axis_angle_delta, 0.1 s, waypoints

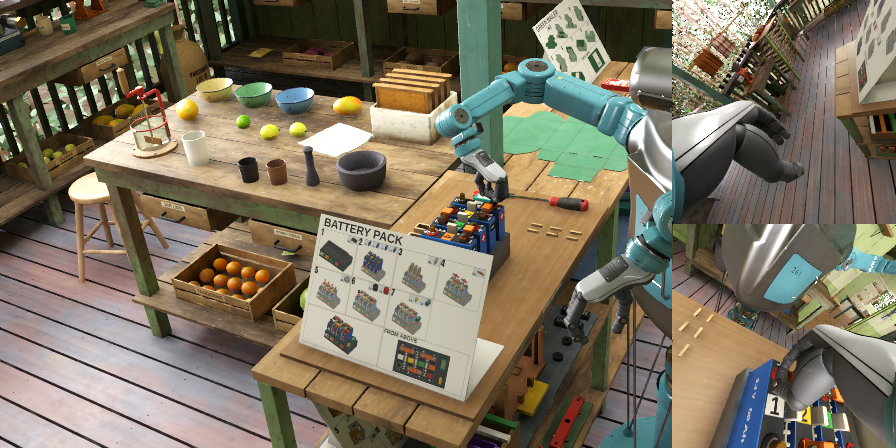R 415 -276 1031, 0 0 -100, -52 85 0, 0, tips 20 40 105, 20 50 106, 7 44 65. L 448 431 1196, 0 0 -100, -100 -1 0, 43, tips 15 -18 125, 21 -76 126, 5 -76 126. Base. Camera 882 1382 2036, -4 -86 -51, -98 12 -12

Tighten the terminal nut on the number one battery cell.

right position: 0.1 0.2 0.2; rotation: 0.01 0.18 0.98 0.4; gripper: 0.8; thumb: -0.3 -1.0 0.1; index: -0.2 1.3 0.2; middle: 0.0 0.0 0.5
left position: 0.1 0.0 -0.1; rotation: -0.08 0.41 -0.91 0.5; gripper: 4.3; thumb: 0.0 0.0 0.0; index: 0.0 0.0 0.0
base: 0.0 0.0 0.0
